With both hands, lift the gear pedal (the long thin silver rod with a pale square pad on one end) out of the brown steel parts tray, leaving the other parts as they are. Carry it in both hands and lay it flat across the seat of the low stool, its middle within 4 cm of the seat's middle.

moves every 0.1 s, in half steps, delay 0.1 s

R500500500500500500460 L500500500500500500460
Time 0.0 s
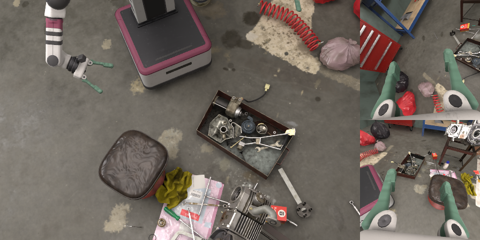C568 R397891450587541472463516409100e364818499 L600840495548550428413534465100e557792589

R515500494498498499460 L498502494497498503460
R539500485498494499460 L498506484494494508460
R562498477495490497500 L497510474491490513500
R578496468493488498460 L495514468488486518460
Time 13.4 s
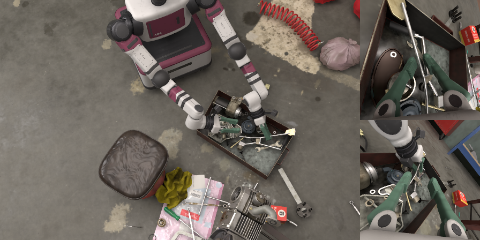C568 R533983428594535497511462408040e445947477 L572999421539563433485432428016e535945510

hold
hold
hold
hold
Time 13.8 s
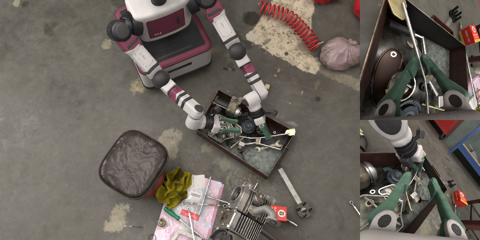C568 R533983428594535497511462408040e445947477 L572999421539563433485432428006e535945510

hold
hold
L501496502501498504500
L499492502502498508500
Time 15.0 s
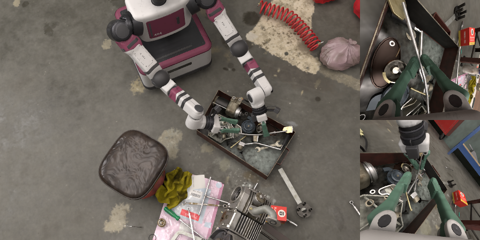C568 R533983428594535497511462408040e445947477 L568999423526573437507433426006e538948515

L488482508500492516500
L488482508502492514500
L486486508501492510500
L488490508500492508500
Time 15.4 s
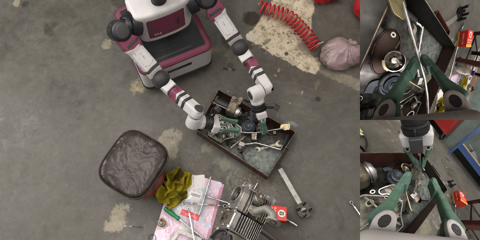C568 R533983428594535497511462408040e445947477 L566998425521576439519435426006e539949517

L489494507500494506500
L491494505501494504500
hold
hold
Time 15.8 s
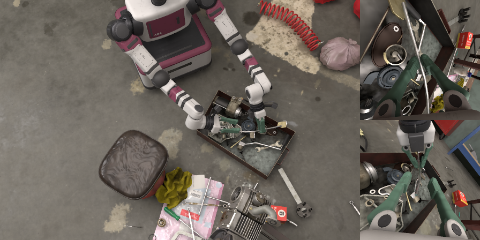C568 R533983428594535497511462408040e445947477 L563996426521577440526436427006e538951518

hold
R498510494505506503490
R499522488510512506482
R498526486512514507500
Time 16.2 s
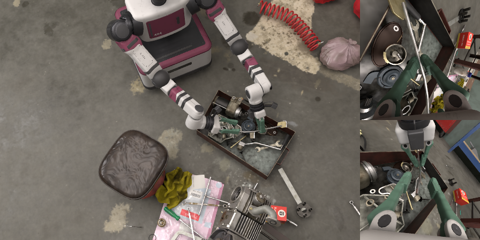C568 R533985427593536495509465407040e445946477 L563996426521577440526437427006e538951518

R497524488510516508478
R497522490508514506500
R498516494507510504500
R499508496
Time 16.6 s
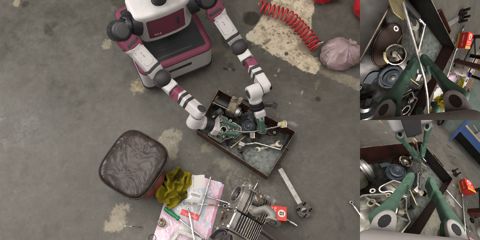C568 R533990425590541489500472404023e446945477 L563996426521577440526436427006e538951518

hold
hold
R499498498500500500482
hold
hold
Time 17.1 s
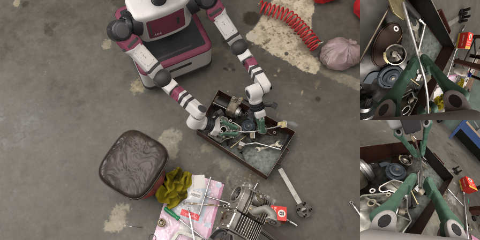C568 R533990425590542488499474404018e447944477 L563996426521577440526436427006e538951518

hold
hold
hold
hold
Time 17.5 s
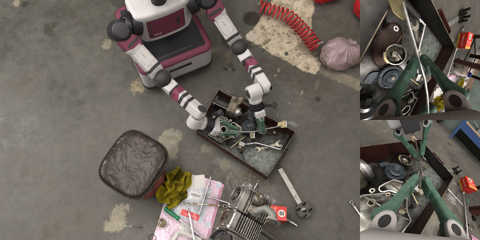C568 R533990425590542488499474404006e447944476 L563996426521577440526436427006e538951518

hold
hold
hold
R499496504495496497500 L500496506494496500500
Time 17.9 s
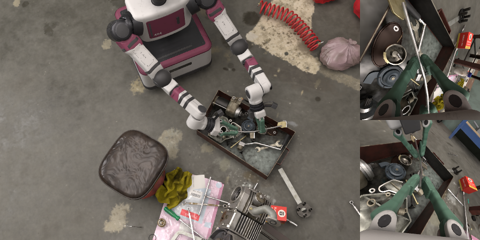C568 R533990425590542488499474404006e447944476 L563996426521577440526436427006e538951518

R500492508490492494500 L499492513490494501500
R501490510486488495500 L498492517486492502500
R499488511484486494500 L497492518482490503500
R499488513482484495500 L497494519480488503500
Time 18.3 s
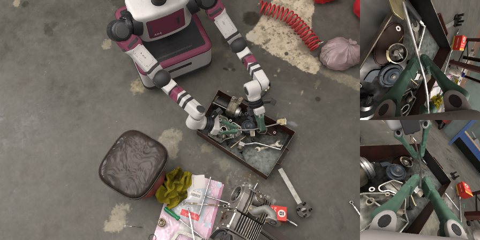C568 R532988427592538492506464407006e445946477 L563995430524571434531430436006e538956526

R502488514482484497500 L498496521481488505500
R502490514482484497500 L498498521481488505500
R500492515483484498500 L498500521481488505500
R500494516484486500500 L498502521483488507500
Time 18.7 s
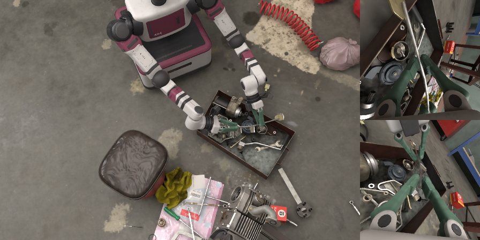C568 R533987429594535497516453413006e445946477 L563995434528562427538423449006e536960533

R500494516484486500500 L497504519483490507500
R500496515486488502500 L497504518485492506500
R501496512488490501500 L498504515487492506500
R501496510492494500500 L499502511491494505500
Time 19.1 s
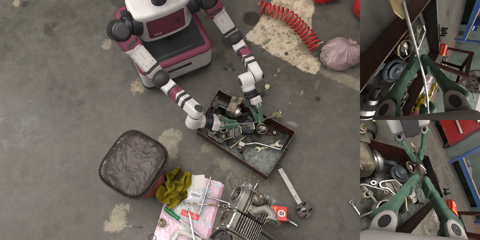C568 R533985433593536502524443421006e445948478 L562996438531555422546420462006e534964540

R500498508494496502500 L498502509492496502518
R501498504496496501500
hold
hold
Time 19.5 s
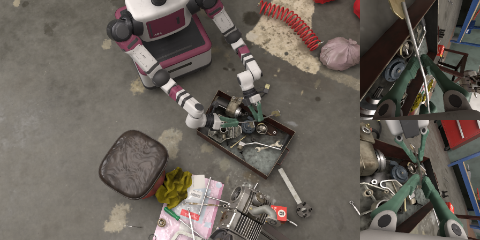C568 R533985434593537504527440425006e445948479 L562996440532551421548419467006e533966543

hold
hold
hold
hold
